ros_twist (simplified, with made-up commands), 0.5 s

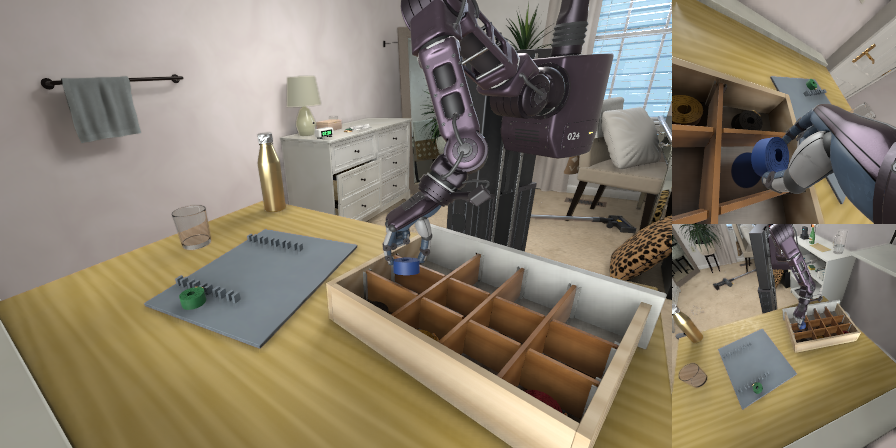R 197 -551 97, 0 -1 -100, -37 -93 1, 27, tips 12 12 104, 12 64 105, 5 38 53, -8 34 48, -18 34 43. Base. Camera 631 -861 391, -85 36 -39, 41 91 -7

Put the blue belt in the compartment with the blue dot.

twist: {linear: {x: 0.000, y: -0.001, z: -0.101}, angular: {x: 0.00, y: 0.00, z: 0.00}}
gripper: {position: 0.011}
thumb: {thumb_x: -0.001, thumb_y: -0.004, thumb_z: 0.001}
index: {index_x: 0.000, index_y: 0.004, index_z: 0.002}
middle: {middle_x: 0.000, middle_y: 0.000, middle_z: 0.000}
ring: {ring_x: 0.000, ring_y: 0.002, ring_z: -0.001}
little: {little_x: 0.000, little_y: 0.000, little_z: 0.000}
cmd_vel: {linear: {x: 0.000, y: 0.000}, angular: {z: 0.000}}
